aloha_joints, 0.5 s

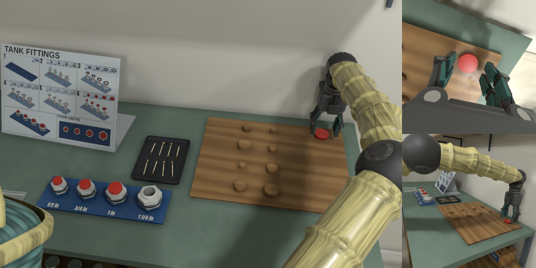R joints 115 39 43 55 -56 -78 5, 939 -523 47, 0 0 -100, -1 -100 0, 62. Torso joints 505. Base. Camera -39 -262 869, 73 11 -67, 14 -99 -1
[2.005, 0.679, 0.757, 0.955, -0.981, -1.366, 0.084, 0.55, 0.505, 0.000, 0.000, 0.000]

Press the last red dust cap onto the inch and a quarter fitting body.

[1.986, 0.673, 0.752, 0.955, -0.977, -1.343, 0.086, 0.55, 0.505, 0.000, 0.000, 0.000]
